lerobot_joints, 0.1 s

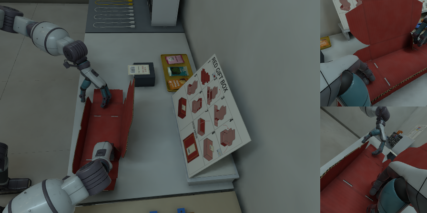R joints 54 38 -33 90 84 -70 -63, 711 -174 41, 13 15 -98, 10 98 16, 24, tips 21 35 153, 30 80 154, 6 80 154. L joints 50 50 -44 108 61 -56 34, 639 157 36, -22 -38 -90, -96 27 12, 77, tips 22 -9 153, 30 -106 154, 6 -108 154. Torso joints 491. Base. Camera 799 -627 953, 14 62 -77, 99 -13 8
{"right_j1.pos": 53.6, "right_j2.pos": 38.1, "right_j3.pos": -33.2, "right_j4.pos": 90.3, "right_j5.pos": 84.3, "right_j6.pos": -70.0, "right_j7.pos": -63.3, "right_grip.pos": 20, "right_thumb_x.pos": 21.0, "right_thumb_y.pos": 35.5, "right_thumb_z.pos": 153.4, "right_index_x.pos": 29.7, "right_index_y.pos": 79.9, "right_index_z.pos": 154.3, "right_middle_x.pos": 5.9, "right_middle_y.pos": 79.7, "right_middle_z.pos": 154.3, "left_j1.pos": 49.9, "left_j2.pos": 50.1, "left_j3.pos": -43.8, "left_j4.pos": 108.2, "left_j5.pos": 60.6, "left_j6.pos": -55.9, "left_j7.pos": 34.2, "left_grip.pos": 65, "left_thumb_x.pos": 21.7, "left_thumb_y.pos": -9.1, "left_thumb_z.pos": 153.1, "left_index_x.pos": 29.7, "left_index_y.pos": -106.2, "left_index_z.pos": 154.2, "left_middle_x.pos": 5.7, "left_middle_y.pos": -107.5, "left_middle_z.pos": 154.5, "t1.pos": 490.6, "forward.pos": 0.0, "left.pos": 0.0, "turn_left.pos": 0.0}

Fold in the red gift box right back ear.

{"right_j1.pos": 56.6, "right_j2.pos": 35.8, "right_j3.pos": -36.9, "right_j4.pos": 90.7, "right_j5.pos": 77.8, "right_j6.pos": -70.3, "right_j7.pos": -60.8, "right_grip.pos": 21, "right_thumb_x.pos": 21.1, "right_thumb_y.pos": 35.4, "right_thumb_z.pos": 153.5, "right_index_x.pos": 29.7, "right_index_y.pos": 80.1, "right_index_z.pos": 154.3, "right_middle_x.pos": 5.9, "right_middle_y.pos": 81.5, "right_middle_z.pos": 154.3, "left_j1.pos": 50.6, "left_j2.pos": 49.2, "left_j3.pos": -44.6, "left_j4.pos": 106.3, "left_j5.pos": 62.2, "left_j6.pos": -57.3, "left_j7.pos": 33.2, "left_grip.pos": 73, "left_thumb_x.pos": 21.8, "left_thumb_y.pos": -9.0, "left_thumb_z.pos": 153.1, "left_index_x.pos": 29.7, "left_index_y.pos": -106.3, "left_index_z.pos": 154.2, "left_middle_x.pos": 1.7, "left_middle_y.pos": -125.9, "left_middle_z.pos": 156.4, "t1.pos": 489.7, "forward.pos": 0.1, "left.pos": 0.0, "turn_left.pos": 0.0}
